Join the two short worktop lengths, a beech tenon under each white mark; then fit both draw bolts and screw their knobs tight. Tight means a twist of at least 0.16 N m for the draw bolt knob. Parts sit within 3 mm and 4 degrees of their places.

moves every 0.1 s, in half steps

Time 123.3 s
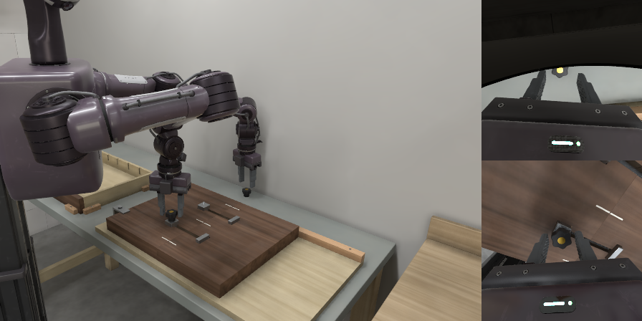C521 R451641500500600500600500494044e485540442 L510650578504600504563500423052e437558563

R499498497500386500500e487466512
R498498499500386500500
R499498497500386500500
R499500497500384500500e482462512
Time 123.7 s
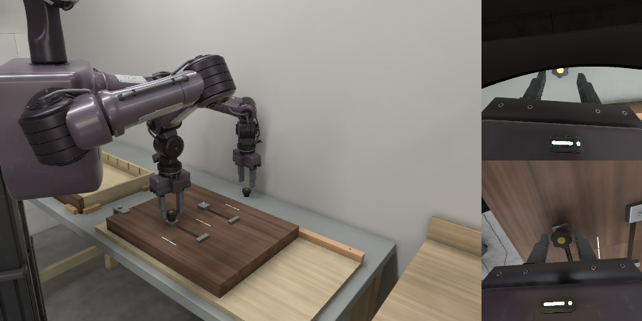C521 R451641500500600500569500573044e482532445 L510650578504600503563500423052e437558563

R497498497500384500500
R499498497500386500500
R499498497500386500500e478466513
R499498497500384500500
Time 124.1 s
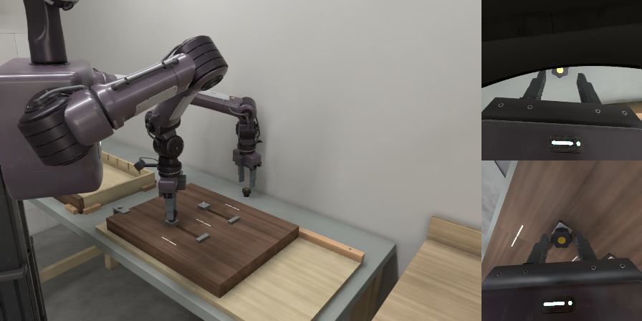C521 R451641500501600499488501599044e477524448 L510650578504600503563500423052e437558563

R499498497500384500500e489484506
R499498497499386502500e497496501
R499500497499386502500e497498501
R499500497500386500500e503504499
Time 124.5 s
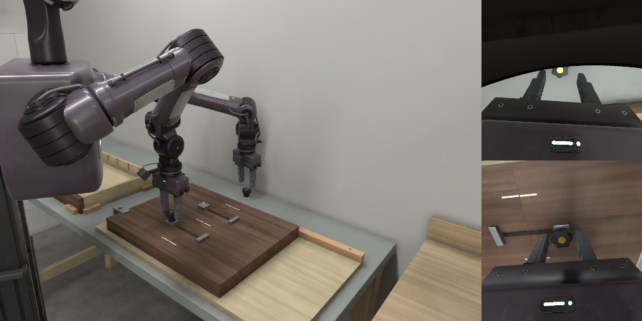C521 R451641500500600499417501555044e475521449 L510650578504600503563500423052e437558563

R497498497500384500500e505506498
R497498497500384500500e503500499
R499498497500384500500e503502499
R499498497500386500500e500500500
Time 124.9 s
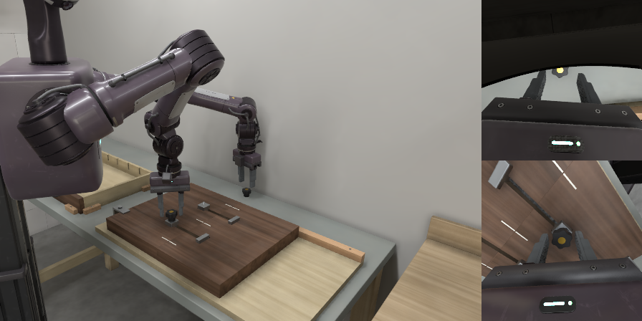C521 R451641499501600499404500471044e475521449 L510650578504600503563500423052e437558563

R498500499499386502500e497498501
R499500497499384502500e502504501
R499498497500384500500e505506498
R499498497500384500482e500500500
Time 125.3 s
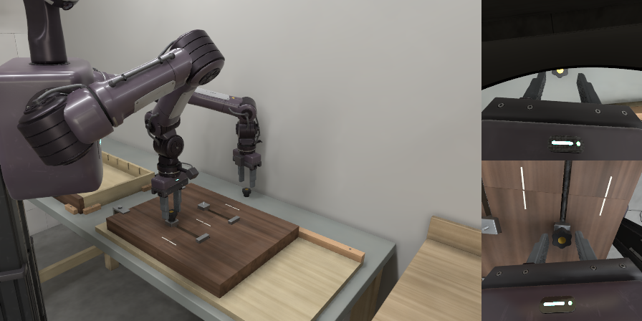C521 R451641500500600499460500408044e475521449 L510650578504600503563500423052e437558563

R499498497500384500500e500500500
R499498497500394500500
R499500497500434500500e494494504
R499500497500476500500
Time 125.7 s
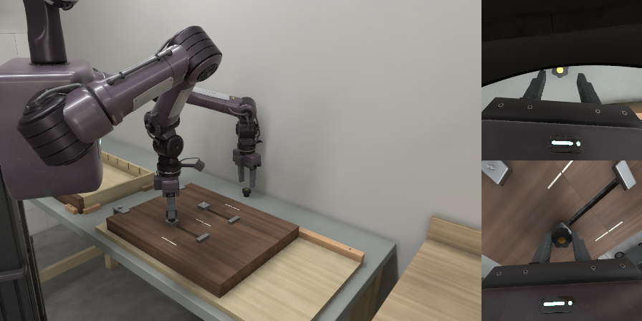C521 R451641500500600500521500402033e474520449 L510650578504600503563500423052e437558563

hold
hold
R499500497500500500490
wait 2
R499500497500548500500
R499502497500594500500
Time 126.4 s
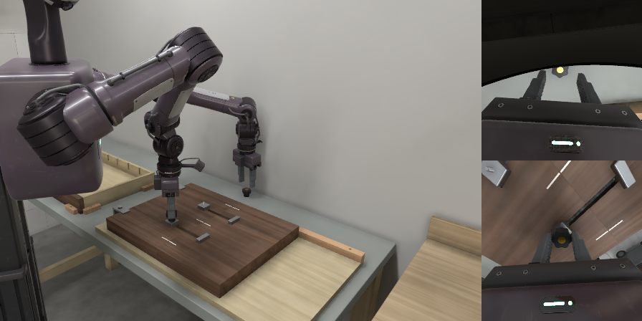C521 R451641500500600500508500400033e475521449 L510650578504600503563500423052e437558563

R499502497500610500500
R499502497500610500500
R499502497500610500500
R499502497500610500500
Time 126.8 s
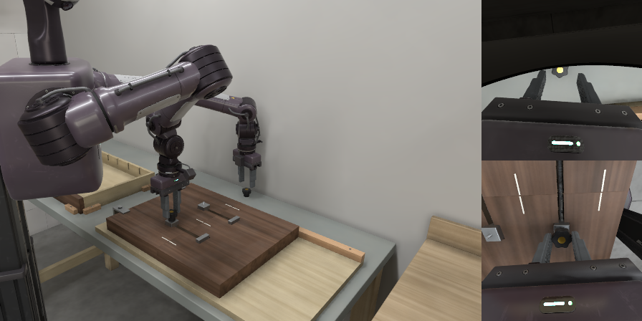C521 R451641500500600499432500426033e480529446 L510650578504600504563500423052e437558563

R499502497501610498500
R499502497503612499500
R499502497502612501500
R499502497500610500500e509532495
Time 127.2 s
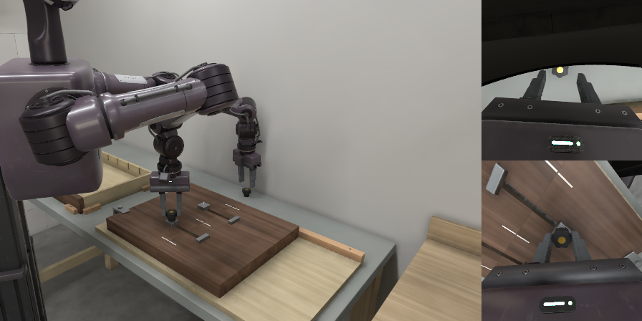C521 R451641500500600500400500501033e484537443 L510650578504600504563500423052e437558563

R499502497500610500500
R499502497501610498500e506528496
R499502497501612498500e503512499
R499502497501612498500
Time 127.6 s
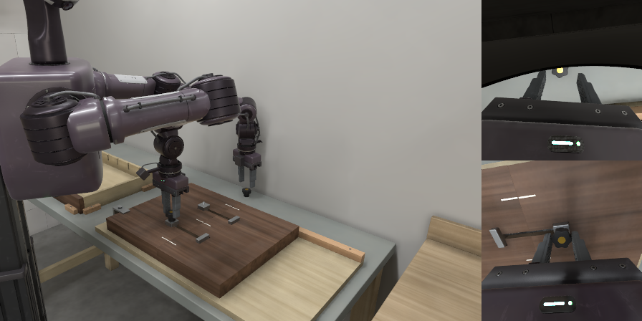C521 R451641500500600500433500575033e485542442 L510650578504600504563500423052e437558563

R499502497501610498500e499502502
R499502497500610500500e500498500
R499502497500612500500e496496505
R497502497500612500500e499504502
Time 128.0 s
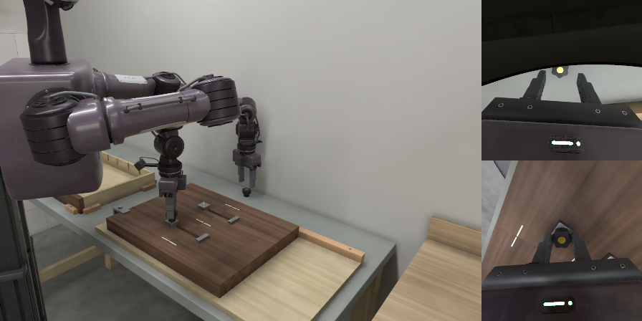C521 R451641500500600500511500599033e485542442 L510650578504600504563500423052e437558563

R497502497500610500500e499502502
R499502497500610500500e499504502
R499502497500610500500e496498505
R499502497500610500500e499506502
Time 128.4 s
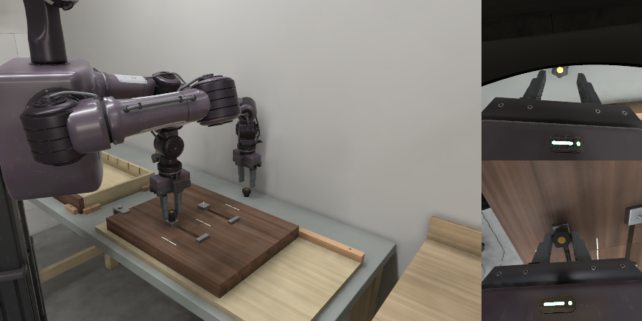C521 R451641500500600500574500567033e485541442 L510650578504600503563500423052e437558563

R497502497500610500500e499502502
R497502497500604500500e499502502
R497502497498568499490
R497500497500526500490
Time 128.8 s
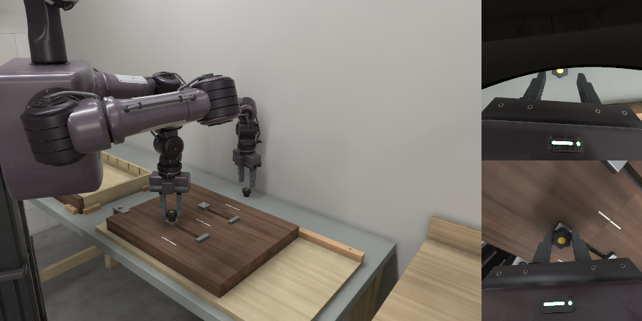C521 R451641500500600499600500496033e485542442 L510650578504600503563500423052e437558563

R497500497500508500490
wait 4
R497500497500504500516
hold
hold
hold
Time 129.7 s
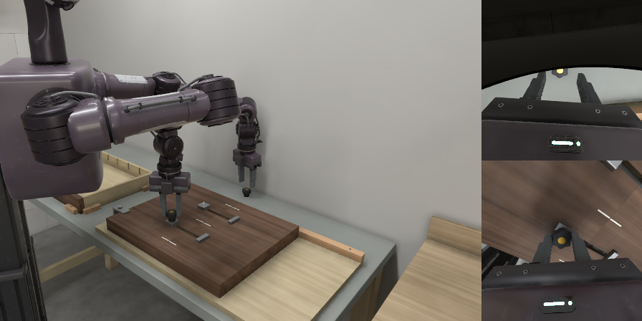C521 R451641500501600500600499494036e485542442 L510650578504600503563500423052e437558563

hold
R499500497
hold
hold
L497512501
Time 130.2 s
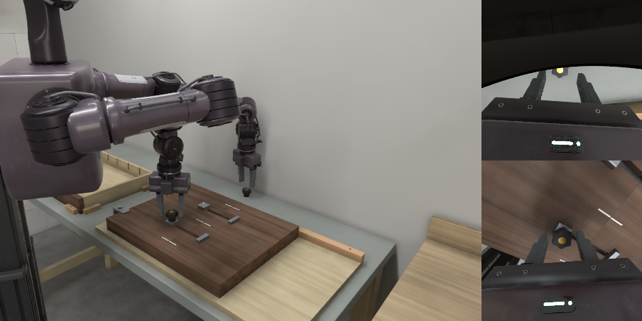C521 R451641500501600499600499493048e485542442 L510650578504600503563500423052e437558563

R499498497 L496526505499498502500
L495528502
L496522499
L495522496
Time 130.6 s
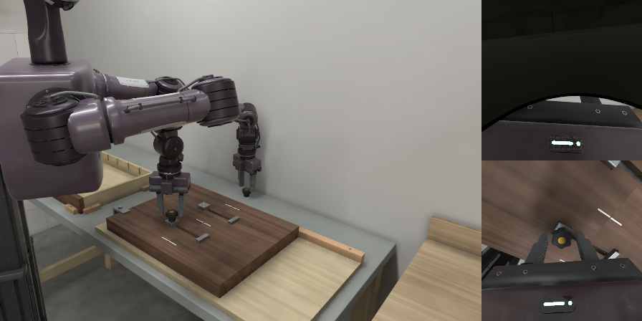C521 R451641500500600499600499492048e485542442 L510656579503600503564500423052e439562559

L495520496
L495510496
hold
hold
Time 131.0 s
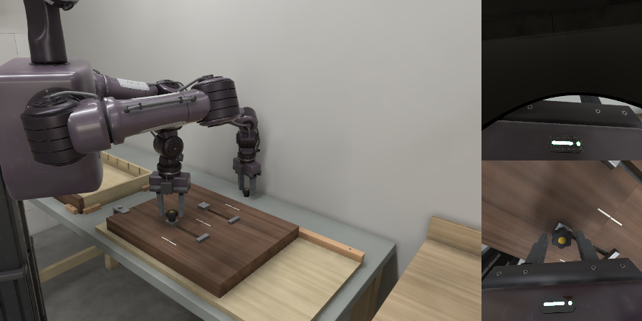C521 R451641500501600499600499492048e485542442 L510659579503600503564500423052e440563558

L495498496501500498471
hold
L495498496500500500500
hold
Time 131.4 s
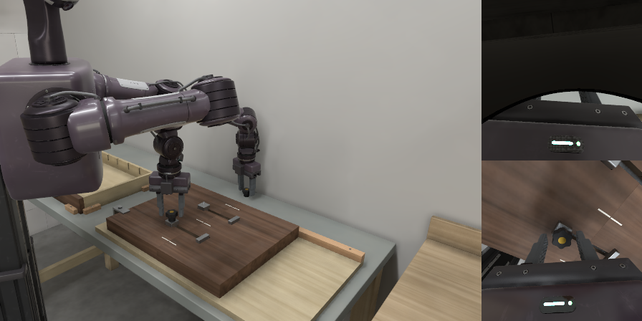C521 R451641500501600499600499493048e485542442 L510659579504600503564500423052e439563558

L495496496
hold
hold
hold
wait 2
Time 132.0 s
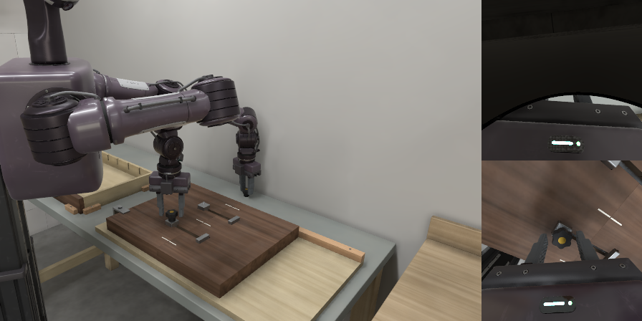C521 R451641500501600499600499493048e485542442 L510659579504600503564500423033e439563558

hold
hold
hold
L493496495
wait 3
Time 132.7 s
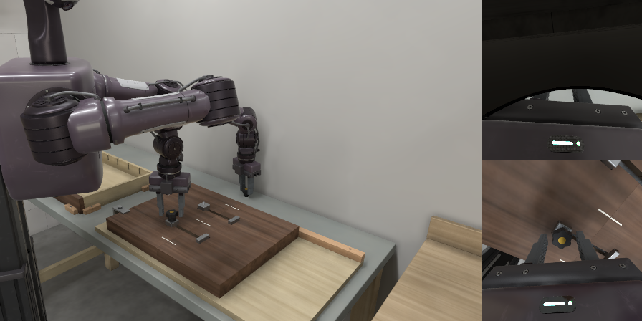C521 R451641500501600499600499493048e485542442 L509659579504600503564500423033e439563559

R507472488e504476484 L480482475500506500500e483482527
R517448473e506444468 L466466452500514500500e461466553
R536460448e515448441 L454452436500520500500
R553486422e525474415 L449446428500522500500
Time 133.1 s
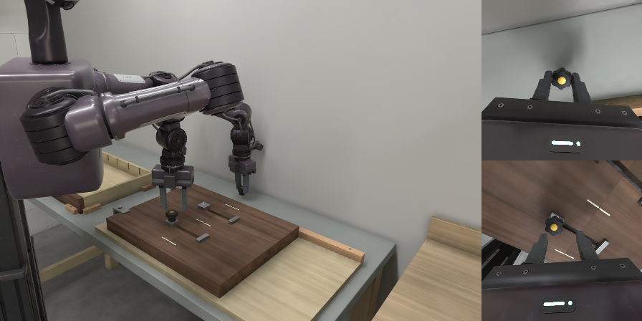C521 R456634494501600499600499493048e487534435 L504653571504600503557500418033e431557569

R564498411e527492401 L449446423499524502500
R566500410e519492398 L451448422499526502500e473466524
R566500412e511492399 L448454421499526502500e480462518
R566500412e504492400 L444458419499526502500e483460510
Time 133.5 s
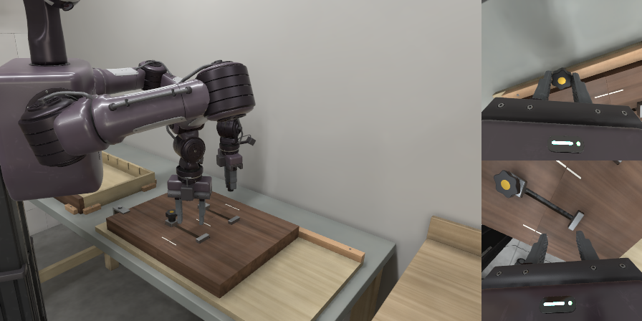C521 R470634475500600500600500492048e491532412 L493642555505600502540500409033e423549576

R563500413e498504398 L442468419499526502500e491464507
R562500415 L443474417500526500500e495478502
R552500428 L441478416500526500500e498482499
R539498447 L444480419499526502500e507474492
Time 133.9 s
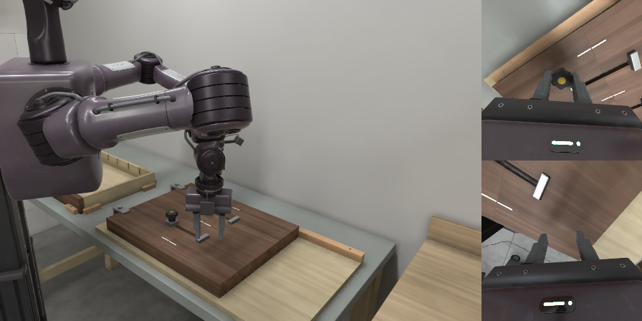C521 R484634457500600500600500493048e489532392 L481636537506600502522500402033e420543577

R520500471 L449488428499524502500e513476488
R506498491 L458494442497520501500e513490488
L476498469e507498494
R497498503500500500500
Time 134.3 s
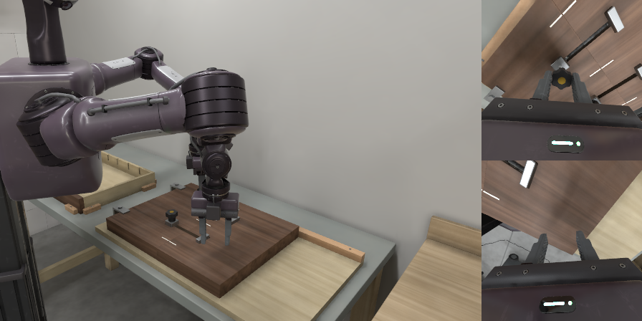C521 R486634453500600500600500493048e488532388 L472634525505600500508500400033e422540576

R497500501 L498500499500500500500
hold
L498500499
L500508504
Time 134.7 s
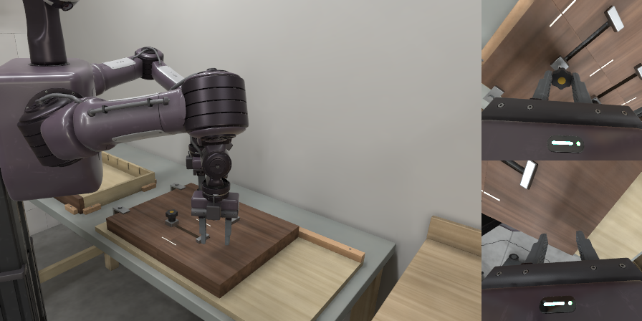C521 R486634454500600500600500493048e488532388 L472634525505600500508500400033e422540576

L503516508501500498500
L502516505
L499514502
L498512499
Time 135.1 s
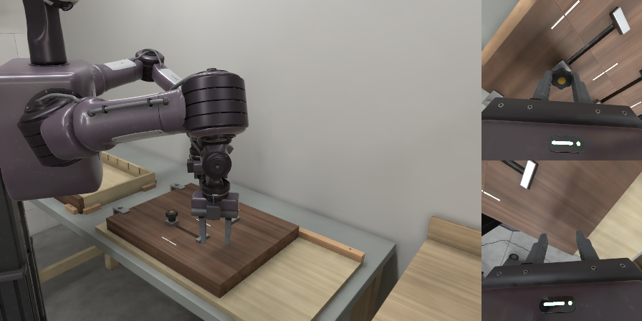C521 R486634454500600500600500493048e488532388 L473638526505600500508500400033e423542576

L499510497
L499510497
L498510499500508500500
L497506501500550500500
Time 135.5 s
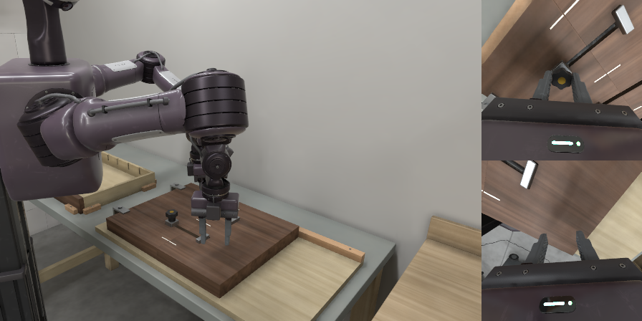C521 R486634454500600500600500493048e488532388 L473640526505600500505500400033e423543575

L498502499500592500500e501486498
L498502499501610498500
L498502499501614498500e506478491
L498502499500616500500
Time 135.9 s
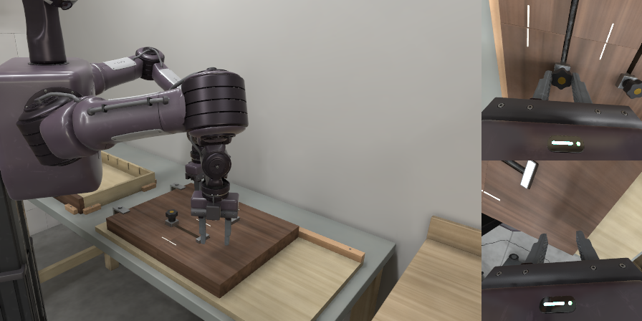C521 R486634454500600500600500493048e488532388 L473641526504600497443500418033e423539575

L497502501500616500500
L497502501501616498500
L497502501501616498500e516476481
L499502502501616498500
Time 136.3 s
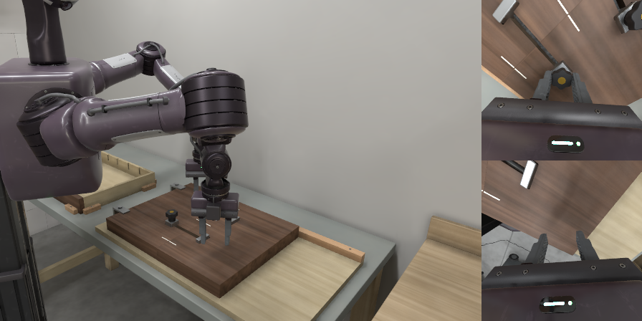C521 R486634454500600500600500493048e488532388 L473641526500600495400500491033e425534572

L499502502500614500500
L500502500501614498500e517492483
L500502500501616498500
L500502500500616500500e516502487
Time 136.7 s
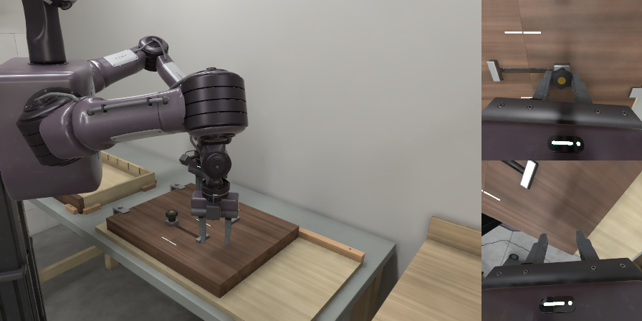C521 R486634454500600500600500493048e488532388 L473641526496600497437500578033e428531569

L500502500500616500500
L500502500501616498500e514504486
L500502500501616498500
L500502500500614500500e511498489
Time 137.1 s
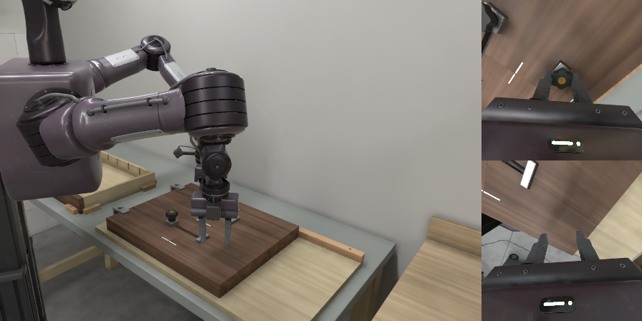C521 R486634454500600500600500493048e488532388 L473641526495600501519500598033e430530566

L500502500500616500500e507500494
L501502498500616500500e507502494
L501502498500616500500e503500497
L501502498500614500500e503504499
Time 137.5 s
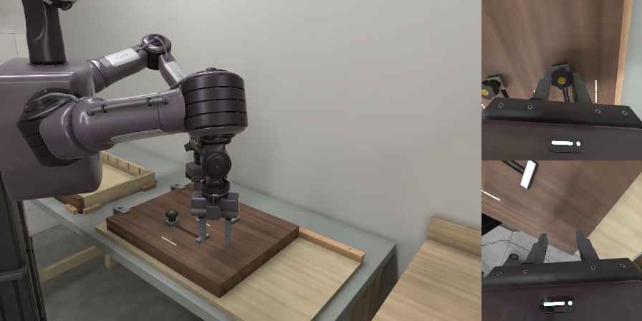C521 R486634454500600500600500493048e488532388 L473641526497600505588500548033e431529566

L499502497500614500500e499504502
L499502497500616500500
L499502497500608500500
R498498499 L499502497500568500500
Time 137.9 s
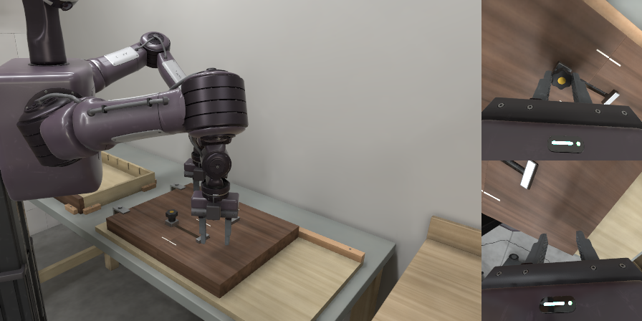C521 R486634454500600500600500493048e488532388 L473641526502600505594500466033e430527566

L499502497500524500500
hold
hold
L499502497500500500511
hold
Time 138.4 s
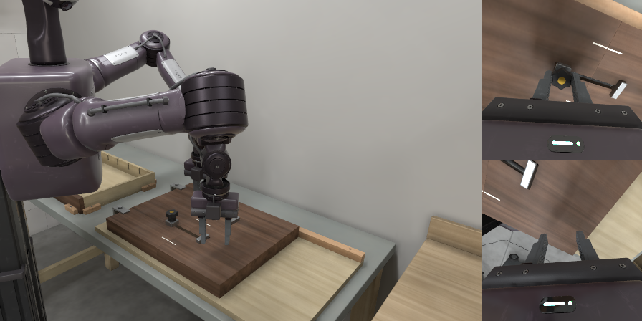C521 R486634454500600500600500493048e488532388 L473641526502600505590500456033e430527565

hold
hold
L498498499
hold
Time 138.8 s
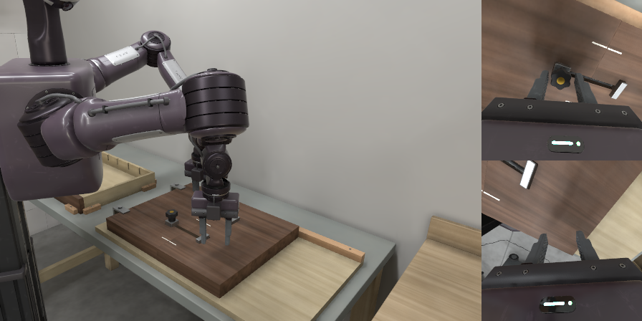C521 R487634454500600500600500493048e488532388 L473641526502600505590500456044e430527565

L496498500500474500500
L496498500498428499500
L497498501496396499500
L497498501496386500500
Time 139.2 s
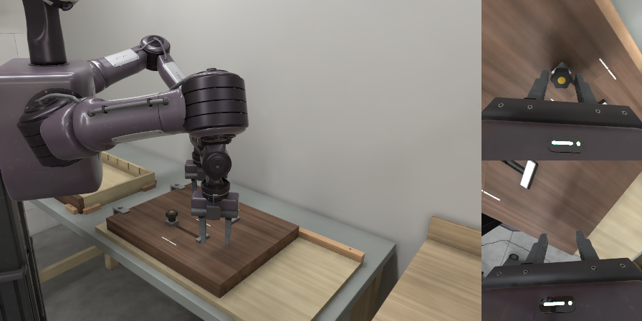C521 R486634454500600500600500493048e488532388 L473641526500600504599499512044e429530567

L496500499496384500500e497526512
L498500499496384499500
L499498497499386497500
L498498499499386497500
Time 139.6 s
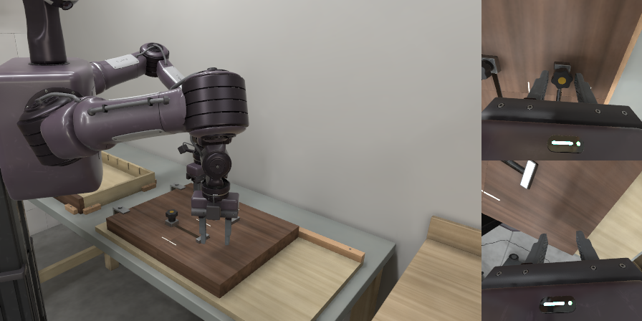C521 R486634454500600500600500493048e488532388 L473641526499600501554500584044e427536571

L498498499500386496500
L498498499499386497500e495520507
L498498499500384500500
L498498499500384500500
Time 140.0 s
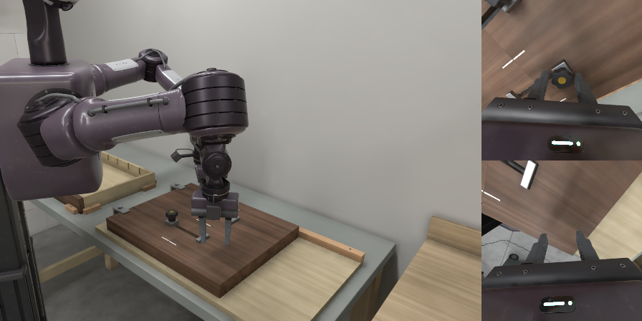C521 R486634454500600500600500493048e488532388 L473641526500600500481500598044e426541573

L498498499501386498500
L498500499500386500500e503516499
L498498499500384500500e507498494
L498498499500384500500e507496494
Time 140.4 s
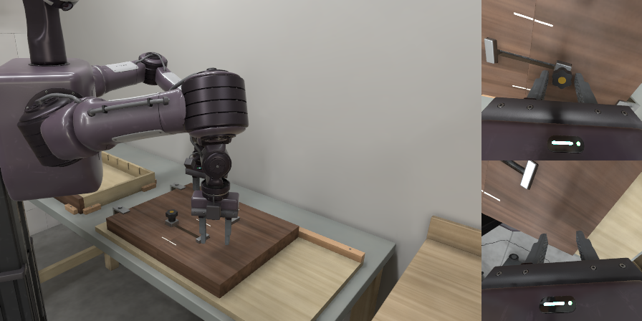C521 R486634454500600500600500493048e488532388 L473640526500600500408500539044e425544574

L498498499500386500500e503498497
L498500499500386500500e503496497
L496498499501386498500
L498496499501384498500e503498497
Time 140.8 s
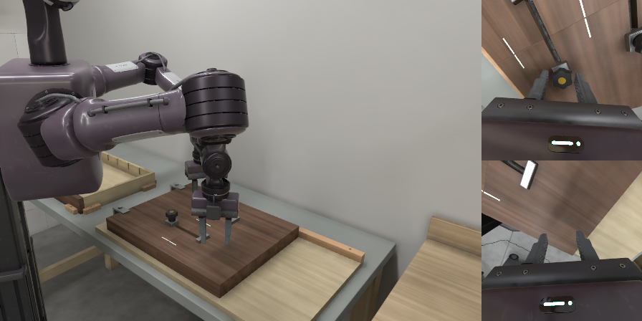C521 R486634454500600500600500493048e488532388 L473640526500600501411501455044e425544574

L498498499500384500500e503494499
L498498499500384500500e503498499
L498498499500384500482e503498499
L498498499500386500500
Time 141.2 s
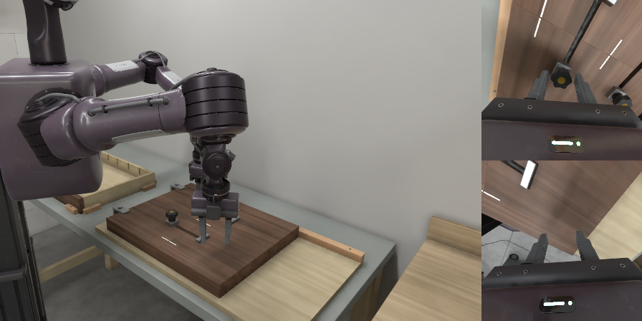C521 R486634454500600500600500493048e488532388 L473640526500600501478501402044e425543574

L498498499500412500500
L497500501500456500500
hold
L498498499
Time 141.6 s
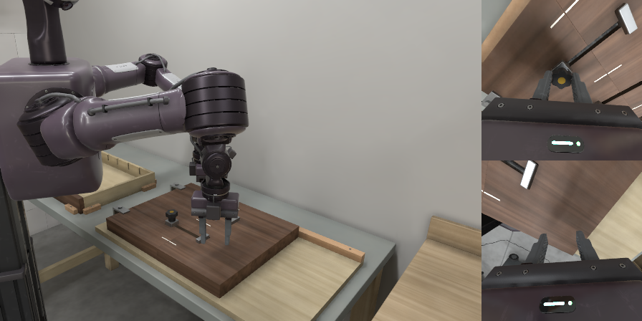C521 R486634454500600500600500493048e488532388 L473640526500600501508501400033e425545574

hold
hold
L498498499500500500490
Le503494497
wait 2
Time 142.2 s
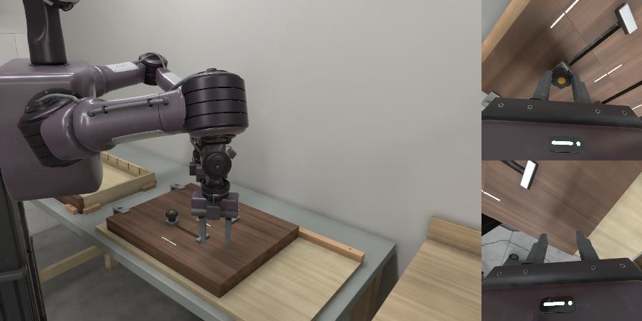C521 R486634454500600500600500493048e488532388 L473640526500600500508500400033e425544574

hold
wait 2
L499500502
hold
L499500502501500498500
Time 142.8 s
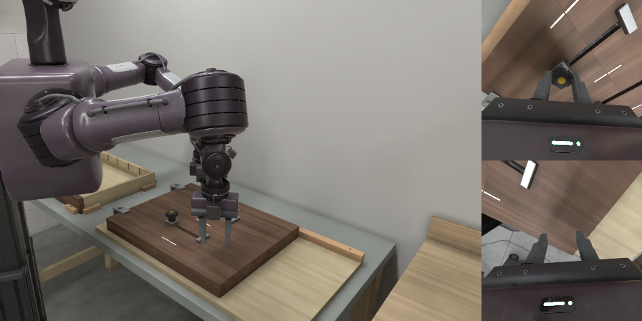C521 R486634454500600500600500493048e488532388 L473640526499600500508500400033e425544574

hold
hold
L499500502501548498500
L499502502501598498500e504484495
L499502502500616500500
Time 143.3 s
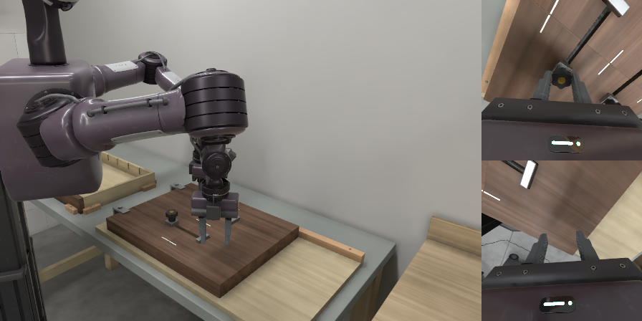C521 R486634454500600500600500493048e488532388 L473640526500600500483500401033e425543574

L499502502500616500500
L499502502501616498500e509478489
L499502502501616498500
L499502502501618498500
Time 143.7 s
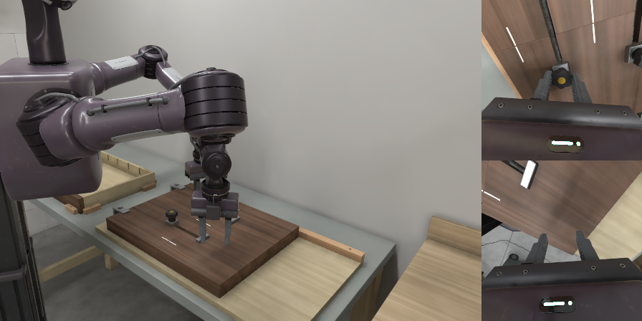C521 R486634454500600500600500493048e488532388 L473640526500600500409500459033e426538572

L499502502501618498500e507478488
L501502503501616498500
L501502503501616498500
L501502503501616498500e512476481
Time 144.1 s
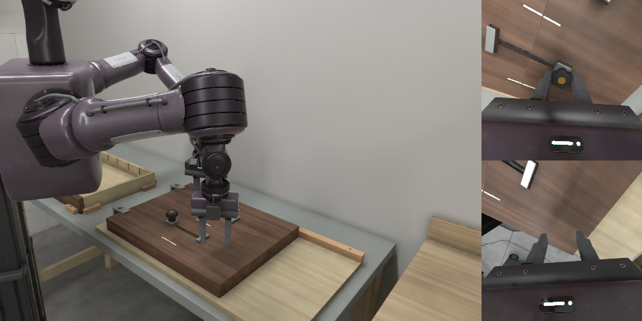C521 R486634454500600500600500493048e488532388 L473640526500600500410500543033e427533570

L501502503501618498500e510486487
L501502503503616499500
L501502503503616499500e503502499
L501502503502616501500
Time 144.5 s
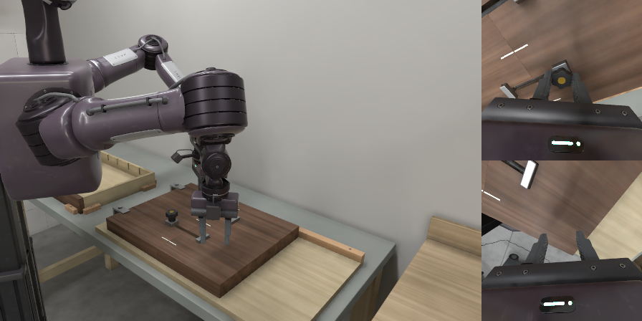C521 R486634454500600500600500493048e488532388 L473640526500600500476500597033e427531569

L501502503502616501500e505506498
L502502501503618499500
L502502501501616498500e507500492
L502502501500616500500e506506496
